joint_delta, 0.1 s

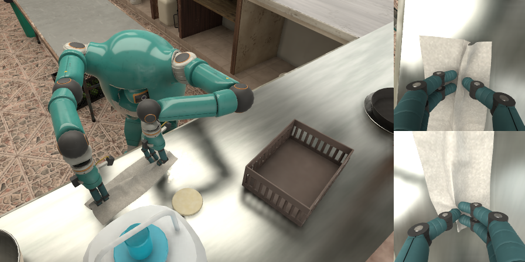R joints 129 11 -74 20 95 -95 -15, 640 57 40, 4 5 -100, 61 79 6, 0, tips 0 -7 144, 12 6 146, -12 6 146. L joints 110 74 -66 116 -77 94 127, 454 189 17, -1 -1 -100, 52 86 -1, 8, tips 0 13 145, 12 -12 147, -12 -12 147. Torso joints 386. Camera 1063 426 816, -69 -11 -71, -15 99 0

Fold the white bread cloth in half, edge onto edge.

R500499500498500500499501t500501500i500497499m500498499 L499500500500500499500492t500496500i500505500m500505500
